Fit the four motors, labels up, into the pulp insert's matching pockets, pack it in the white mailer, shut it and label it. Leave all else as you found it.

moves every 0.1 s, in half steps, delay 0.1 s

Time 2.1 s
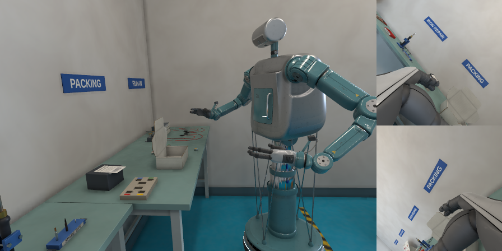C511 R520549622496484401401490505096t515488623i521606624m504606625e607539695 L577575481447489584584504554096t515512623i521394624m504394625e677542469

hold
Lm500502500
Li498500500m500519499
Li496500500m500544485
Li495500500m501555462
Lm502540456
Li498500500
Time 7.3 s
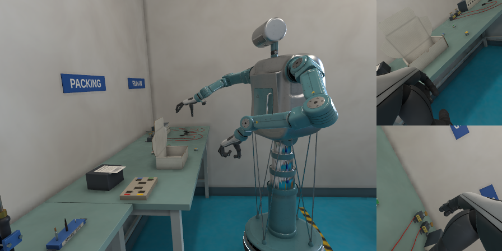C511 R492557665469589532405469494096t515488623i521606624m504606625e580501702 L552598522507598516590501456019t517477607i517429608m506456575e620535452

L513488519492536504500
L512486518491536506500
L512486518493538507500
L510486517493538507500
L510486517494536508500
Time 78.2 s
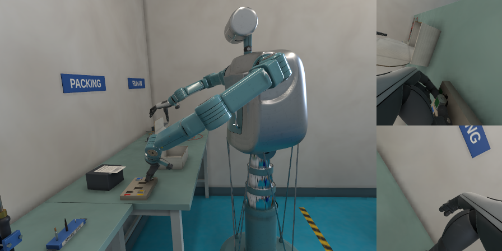C511 R451557624471589534405469501096t515488623i521606624m504606625e541501654 L455608488454589502490498401007t518469606i519440607m507456566e525530431

hold
Lt500499499i500501499m500501501
Lt500501500i500499500
Lt500502500i500498500
Lt500503501i500498500m500500501
Lt500503501i500497500
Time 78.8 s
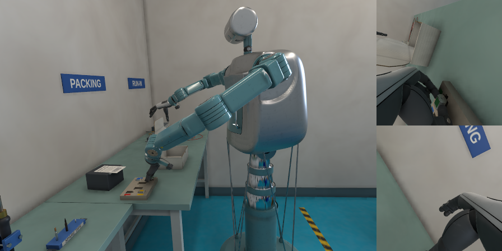C511 R451557624471589534405469501096t515488623i521606624m504606625e541501654 L455608487455589503490498401008t518470606i518438607m507456566e525530431

L500502500t499506500i499494500m500500502
Li499493501m500500504
Lt499506500i498493501m500500506
Lt500502500m500500505
Lt500499500i499496502m500500504
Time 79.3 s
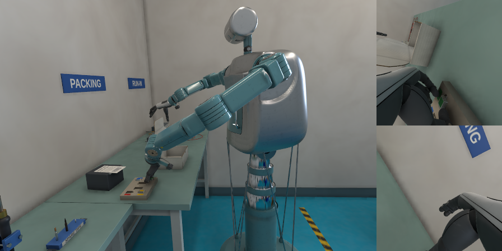C511 R451557624471589534405469501096t515488623i521606624m504606625e541501654 L455608487455589503490498401018t517477606i517431607m507457571e525530431

hold
Lt500498500
hold
hold
Li499499502
hold
L500502500500500500500
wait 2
Rm500499500 Li499499501
Ri498500500m500485500
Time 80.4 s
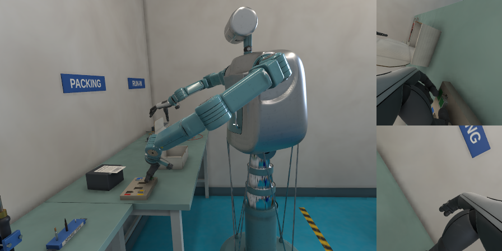C511 R451557624471589534405469501096t515488623i521606624m504606625e541501654 L455608487455589503489498401016t517475606i517431608m507457574e525530431

Ri496500500m500453485
Ri495500500m501445465 Li500500501
Rm502459453
Ri498500500m502483465
hold
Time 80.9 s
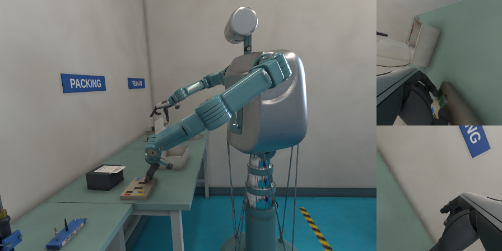C511 R451557624471589534405469501072t515488623i516604624m506545580e541501654 L455608488455589503489498401016t517475606i517431608m507457574e525530431

Rm501499494 L498504499
hold
R493492507501494498500t500505501i500495501m500500499 L498488499i500499500
R480478522501486498500t500511501i500489501 L500460497
R470458540502476497500t500512501i500488501 L502428494i500500499
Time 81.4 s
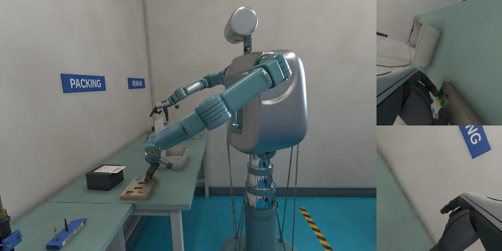C511 R449555626470589533405470496063t515493624i516599625m506544574e543500655 L455604487455589503490498401016t517475606i517431608m507457574e525527429

R465436554503468495500t500511499i500487495 L508406489503500500500e501434454
R465420556504464498500t500510494i500487487 L511396481i500501500e508430450
R465412556503464500500t500512486i500487483 L513396475506500499500e514436452
R466412545504464501500t501511484i501490488 L515398471506500499500
R468414521503462502500t501509488i501490495 L518400471507500497500
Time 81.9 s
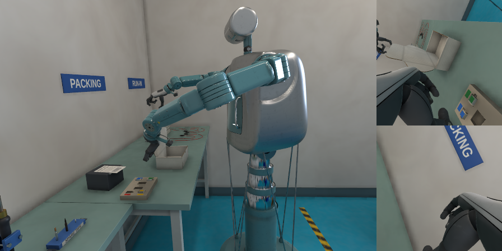C511 R440537639464589527409473469035t516511615i516578610m506544574e548497656 L457580483455589505490501401016t517475606i517431608m507457574e527513418

R480448483503460502500t501510494i501497499 L519400467508498499500
R497506444504462501500t500503498i501496500 L519402462511492498500e542456454
R510552424506462499500t500504500i500498500 L520406461511482498500e545452456
R515574423507462497500t500503500 L522416462512474496500e553454456
R517582431507464497500 L523424460514468498500
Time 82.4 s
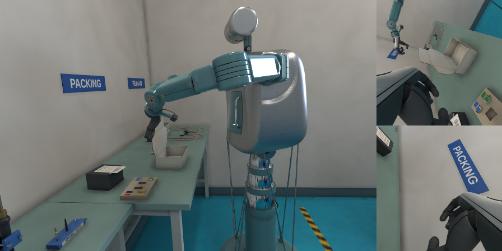C511 R438535628456588516426474438022t517521607i517571608m506544574e545497656 L463554473455589508499509400016t517475606i517432608m507457574e537500406

R518588437508464496500t500500499i501497499 L525428454514466498500
R518588439508464496500t500501500i500500499 L530432447511464498500
R516590445511464495500i500501500 L534440441510464500500
R514590452512464496500 L537456433510464500500
R514592456514464498500 L541480424508464499500
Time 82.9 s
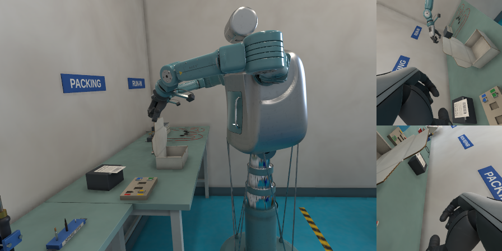C511 R442561611455589508452484414019t517523607i517570608m506544574e538502653 L471535457454589503534521408016t517475606i517432608m507457574e559491393

R510594461514464498500 L542506422507464497500
R510596465514464498500 L539532427506464499500
R508596471513464499500e462538474 L531554434506464499500
R509600477514464500500e466544471 L529568442504462498500
R506594485513466502500e470550469 L524578448504462498500
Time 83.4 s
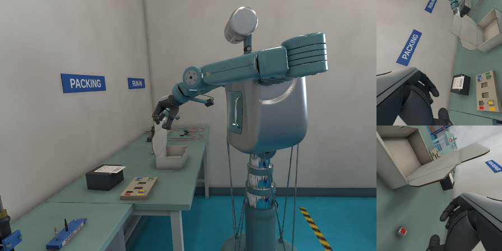C511 R445587602454589504483496402019t517524607i517571608m506544574e528513647 L481545438456589492563525427016t517475606i517432608m507457574e578496389

R504584491509470501500e475548470 L521582453503462500500
R501558496506480502500 L517586458503462500500
R501528498503490502500 L514588463504462501500
L510588465503462502500
R500498500500500500500 L506588467505464503500
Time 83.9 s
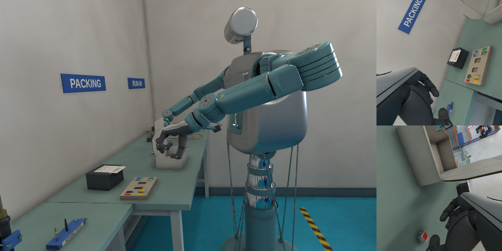C511 R445599600453588500499500400019t517524607i517571608m506544574e524521642 L486568426461590480585526454016t517475606i517432608m507457574e581502388

L501584474505466506500e467528506
L496574478504468505500e464528506
L495550487502478504500
L497524493500490503500
hold
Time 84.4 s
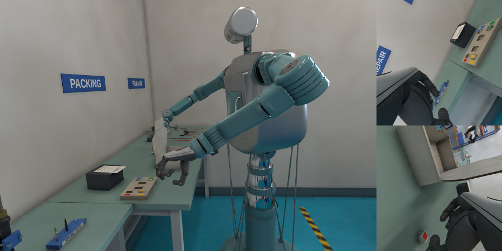C511 R445599600453588501499500400019t517524607i517571608m506544574e524520642 L486584421463590475592530474016t517475606i517432608m507457574e575508390

R500500500 L500500500
hold
R493512500500498500500
R483530500500496500500
R476544500500494500500
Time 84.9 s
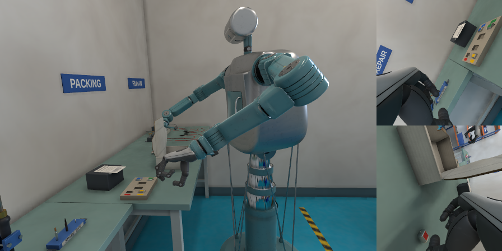C511 R444601600453588500500500400019t517524607i517571608m506544574e524521641 L486584421463589474592531475016t517475606i517432608m507457574e575509390

R474548499500494500500
R480546498
R484540499
R488528499
hold
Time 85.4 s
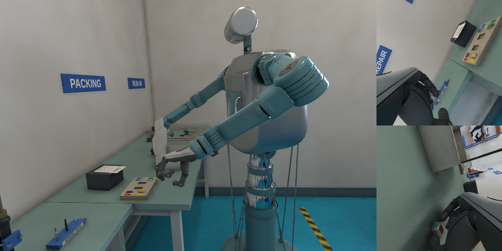C511 R438613600453588498503499400018t517524606i517570607m506544574e517532629 L486584421463589474592531475016t517475606i517432608m507457574e575509390

R499506502
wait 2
R499502502t501504500i500496501
R499500502
R499500502t501504500i501496501
Rt500503500i500495500
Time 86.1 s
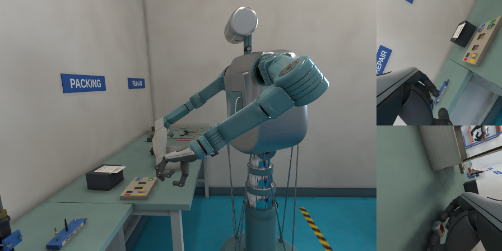C511 R438612600453588498503500400014t517527606i517567607m506544574e517532629 L485584421463589474592531475016t517475606i517432608m507457574e575509390

Rt500502500
Rt500502500i500495500
Rt500502500i500495500
Rt500503500
Rt500499500i500499500
